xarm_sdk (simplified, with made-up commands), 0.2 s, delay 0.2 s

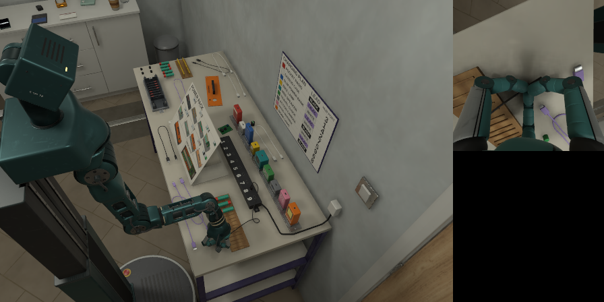R 382 -51 -3, -17 -3 -99, -63 77 8, 1, tips 0 -10 134, 7 4 127, -8 5 133. Base. Camera 226 -608 1298, 22 60 -77, 95 -33 1
arm.set_servo_cartesian([381.6, -51.0, -3.0, 175.1, -8.4, -140.0])
arm.set_gripper_position(7)
arm.move_thumb(0.0, -9.7, 133.9)
arm.move_index(6.8, 3.9, 127.2)
arm.move_middle(-7.9, 4.5, 133.4)
base.move(0.0, 0.0, 0.0)

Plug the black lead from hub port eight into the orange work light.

arm.set_servo_cartesian([381.1, -50.5, 21.3, 174.8, -8.5, -140.0])
arm.set_gripper_position(0)
arm.move_thumb(0.0, -6.8, 133.8)
arm.move_index(7.3, 4.0, 133.2)
arm.move_middle(-5.4, 3.0, 133.1)
